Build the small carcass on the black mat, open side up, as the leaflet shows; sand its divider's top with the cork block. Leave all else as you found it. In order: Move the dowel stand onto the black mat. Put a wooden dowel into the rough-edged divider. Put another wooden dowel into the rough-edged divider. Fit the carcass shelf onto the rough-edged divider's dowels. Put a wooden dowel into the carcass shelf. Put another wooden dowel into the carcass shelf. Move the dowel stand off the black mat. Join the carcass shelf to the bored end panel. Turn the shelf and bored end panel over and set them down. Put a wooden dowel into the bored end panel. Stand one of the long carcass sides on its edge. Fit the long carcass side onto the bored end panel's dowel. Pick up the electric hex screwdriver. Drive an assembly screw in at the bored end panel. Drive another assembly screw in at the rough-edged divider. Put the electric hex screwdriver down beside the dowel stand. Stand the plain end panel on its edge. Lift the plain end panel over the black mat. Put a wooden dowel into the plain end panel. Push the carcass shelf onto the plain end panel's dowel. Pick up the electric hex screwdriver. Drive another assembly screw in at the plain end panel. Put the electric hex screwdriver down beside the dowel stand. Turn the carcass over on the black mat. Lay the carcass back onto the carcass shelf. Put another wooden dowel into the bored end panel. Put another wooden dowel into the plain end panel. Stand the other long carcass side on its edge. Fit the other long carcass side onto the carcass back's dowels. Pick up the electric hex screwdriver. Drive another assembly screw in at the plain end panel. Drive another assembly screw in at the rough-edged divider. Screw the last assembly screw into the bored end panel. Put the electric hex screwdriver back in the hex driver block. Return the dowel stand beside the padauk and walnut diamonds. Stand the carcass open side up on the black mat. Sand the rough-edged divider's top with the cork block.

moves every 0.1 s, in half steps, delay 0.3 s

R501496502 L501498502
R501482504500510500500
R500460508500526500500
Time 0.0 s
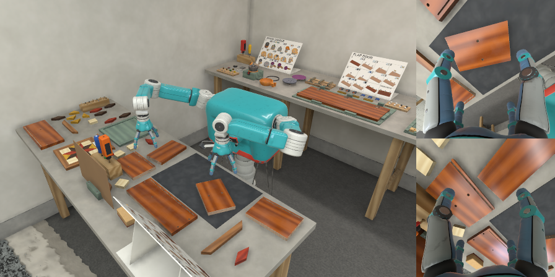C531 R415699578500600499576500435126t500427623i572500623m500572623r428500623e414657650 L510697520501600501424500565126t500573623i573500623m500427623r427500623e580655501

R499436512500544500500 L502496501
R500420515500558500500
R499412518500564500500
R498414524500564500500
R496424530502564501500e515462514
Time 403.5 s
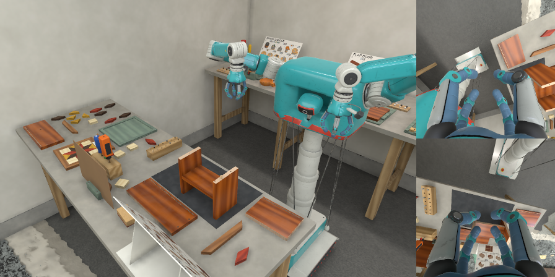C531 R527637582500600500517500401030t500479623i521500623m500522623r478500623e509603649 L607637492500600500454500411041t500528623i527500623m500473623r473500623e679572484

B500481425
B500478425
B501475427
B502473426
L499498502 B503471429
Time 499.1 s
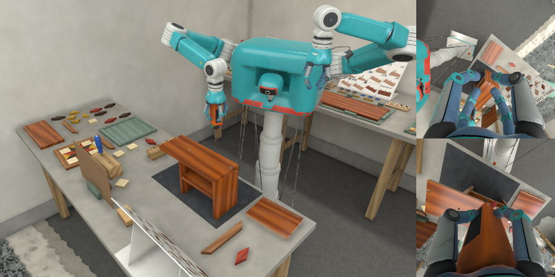C531 R501644539500600499534500406035t500475622i526500622m500523622r478500622e457570592 L587593494500600500556500417029t500521623i522500623m500479623r478500623e657560499

R439538577502570501500e465512578
R436540580502562501500e465516588
R431542581500552500500e469522595
R426544584500542500500e479522598
R423544588500534500500
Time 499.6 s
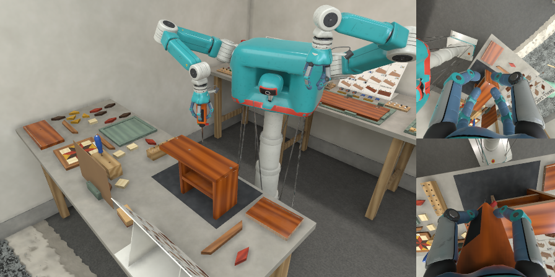C531 R484655560500600501472501404035t500475622i527500622m500523622r478500622e446573615 L587593493500600500556500417029t500521623i522500623m500479623r478500623e657560499

R423544589502528501500
R422544591502528501500
R423544588500528500500
R423544588500528500500
R421544589500528500500
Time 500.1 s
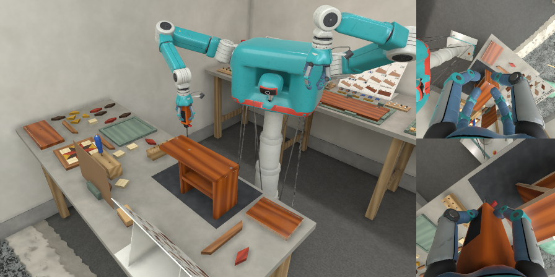C531 R462669584501600501442501419035t500475622i527500622m500523622r478500622e442579644 L587593493500600500556500417029t500521623i522500623m500479623r478500623e657560499

R423544588501528502500
R436536572501524502500
R450526555500518500500
R474512530500510500500
R493500511
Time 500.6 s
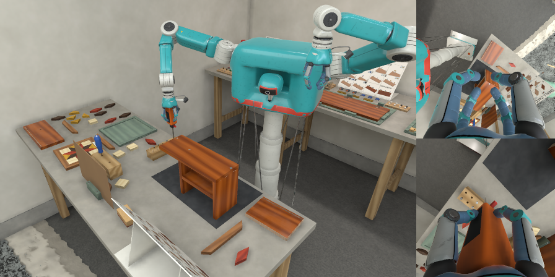C531 R441682607501600501423501437035t500475622i526500622m500523622r478500622e447582662 L587592494500600500556500417029t500521623i522500623m500479623r478500623e657560499

hold
hold
hold
hold
R502496499
R501496498
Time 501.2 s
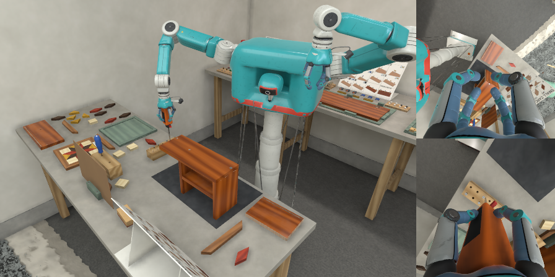C531 R438684611501600501420501440035t500475622i526500622m500523622r478500622e448583664 L587593494500600500556500417029t500521623i522500623m500479623r478500623e657560499

R501496498
hold
hold
R501504513
R499512520498500501500
R500514516
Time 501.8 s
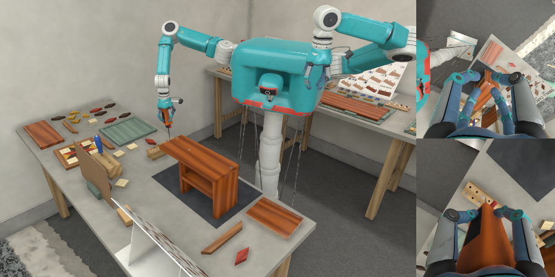C531 R438684610501600501420501440035t500475622i526500622m500523622r478500622e448583664 L587593493500600500556500417029t500521623i522500623m500479623r478500623e657560499

R500512508
R501508502
R502506501
R502504501
R499504502
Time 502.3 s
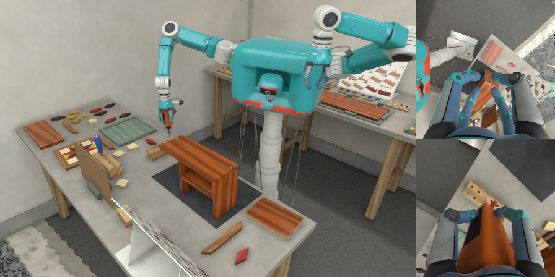C531 R437688614500600500420500440035t500475622i526500622m500523622r478500622e447583664 L587593494500600500556500417029t500521623i522500623m500479623r478500623e657560499

hold
hold
R502498501
hold
hold
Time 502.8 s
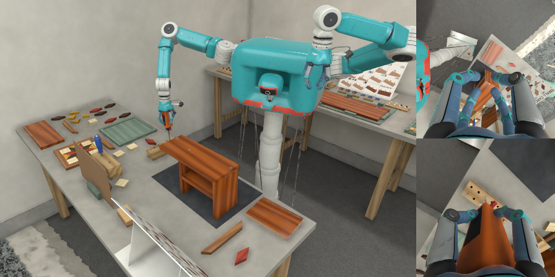C531 R437690613500600500420500440035t500475622i526500622m500523622r478500622e447584663 L587593494500600500556500417029t500521623i522500623m500479623r478500623e657560499

hold
R501490502
R501482502
R500474500
R502466499
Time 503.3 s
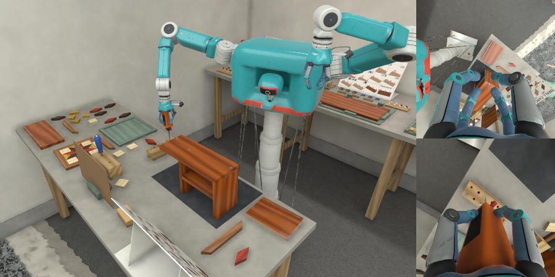C531 R438690613500600500420500440035t500475622i526500622m500523622r478500622e447584663 L587593493500600500556500417029t500521623i522500623m500479623r478500623e657560499

R502456499
R503446497
R516432486500492500500
R532420471500480500500
R549412453500468500500
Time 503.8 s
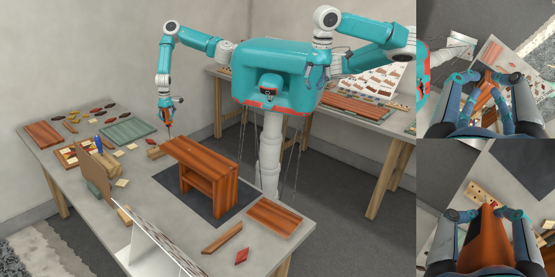C531 R438682613500600500420500440035t500475622i526500622m500523622r478500622e451582669 L587593493500600500556500417029t500521623i522500623m500479623r478500623e657560499

R564410438500460500500
R569412433500458500500
R571410434501456498500
R569412433501456498500
R568414431500456500500
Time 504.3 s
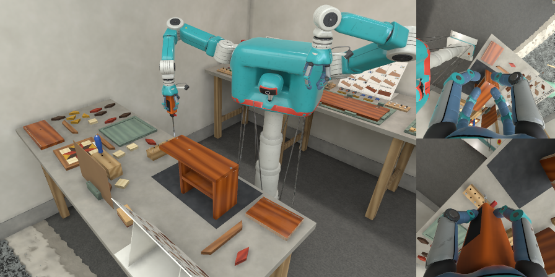C531 R450660602500600500438500421035t500475622i526500622m500523622r478500622e451579668 L587593494500600500556500417029t500521623i522500623m500479623r478500623e657560499

R562420421500456500500e480468410
R553430408499454498500e486462395
R540444395499452498500e491466382
R532458384499450498500e498478373
R525468380499450498500e507484376
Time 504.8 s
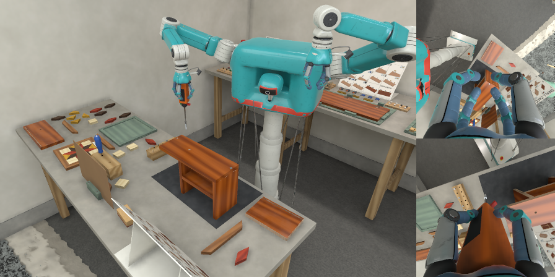C531 R468637581500600500477500403035t500475622i526500622m500523622r478500622e445572646 L587593494500600500556500417029t500521623i522500623m500479623r478500623e657560499

R523472380499448498500e517490380
R522480384498444499500e523500386
R521492394498442501500e527510397
R518498416498446501500e526512418
R512502439498456501500e520514439
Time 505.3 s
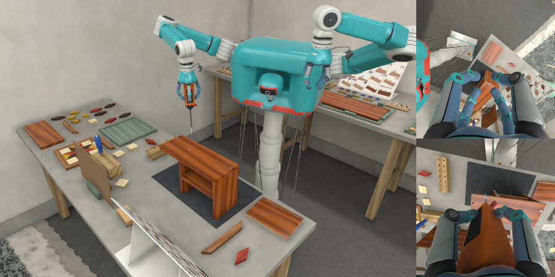C531 R476628548502600500526500403035t500475622i526500622m500523622r478500622e448568612 L587593493500600500556500417029t500521623i522500623m500479623r478500623e657560499

R506500469498476501500e510508468
R502498492498492501500e504500491
hold
hold
hold
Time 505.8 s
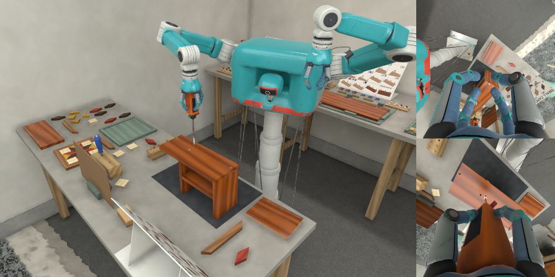C531 R480628531500600500560500420035t500475622i526500622m500523622r478500622e453570598 L587593493500600500556500417029t500521623i522500623m500479623r478500623e657560499

hold
R501494504
R500494506
hold
hold
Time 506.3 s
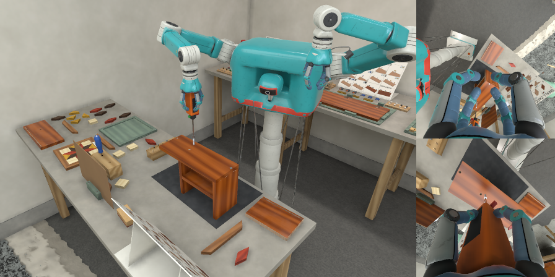C531 R479628531500600500560500420035t500475622i526500622m500523622r478500622e453570598 L587593493500600500556500417029t500521623i522500623m500479623r478500623e657560499

hold
R490504499
R480512499502500501500
R477520500
R481522501
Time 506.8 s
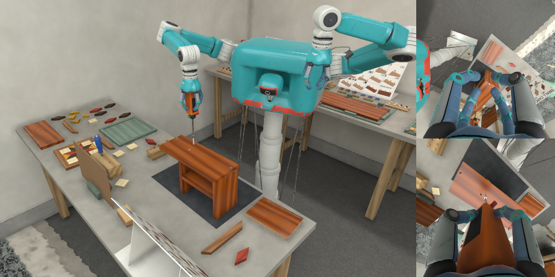C531 R479628531500600500560500420035t500475622i527500622m500523622r478500622e452571599 L587593493500600500556500417029t500521623i522500623m500479623r478500623e657560499

R489518501
R498510501
R501502502
R503498503
hold
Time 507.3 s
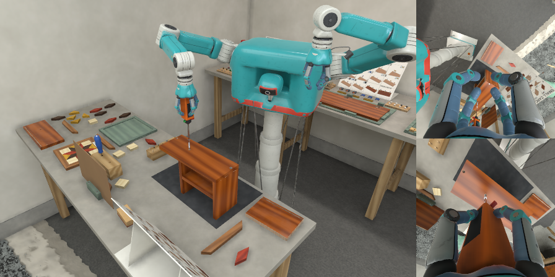C531 R474635531500600501560500420035t500475622i526500622m500523622r478500622e451574599 L587593493500600500556500417029t500521623i522500623m500479623r478500623e657560499

hold
hold
R501500502
R501504502
R501506502
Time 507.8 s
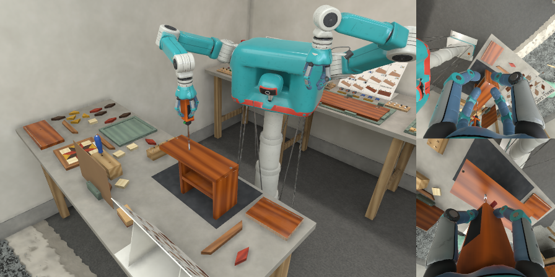C531 R474635531500600500560500420035t500475622i526500622m500523622r478500622e451574599 L587593493500600500556500417029t500521623i522500623m500479623r478500623e657560499

R501506502
R501506502
R501506502
R501506502
R501506502
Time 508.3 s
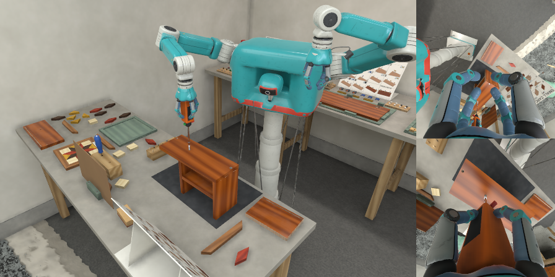C531 R474638531500600501560500420035t500475622i526500622m500523622r478500622e451576598 L587593493500600500556500417029t500521623i522500623m500479623r478500623e657560499

R501506502
R501494502
hold
hold
hold
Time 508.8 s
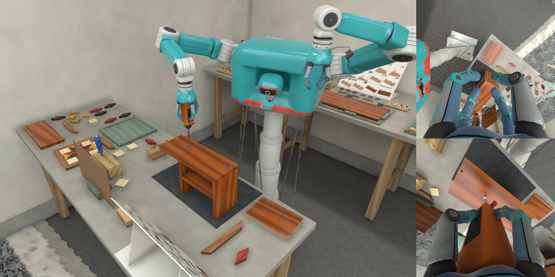C531 R474640531500600500560500420035t500475622i526500622m500523622r478500622e450576598 L587593494500600500556500417029t500521623i522500623m500479623r478500623e657560499

hold
hold
hold
R501498502
R501502502
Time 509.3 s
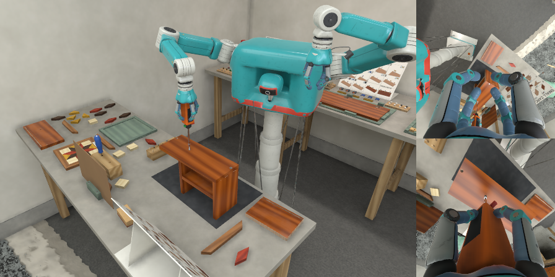C531 R474640531500600500560500420035t500475622i526500622m500523622r478500622e450576598 L587593493500600500556500417029t500521623i522500623m500479623r478500623e657560499

R501508502
R499512502
R499516502
R499518504
R499518504
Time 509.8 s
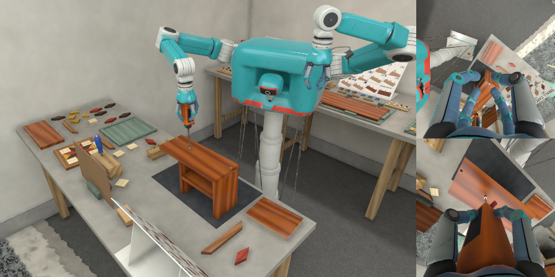C531 R474640531500600500560500420035t500475622i526500622m500523622r478500622e450577598 L587593494500600500556500417029t500521623i522500623m500479623r478500623e657560499

R497518503
R497520503
hold
hold
R499518504
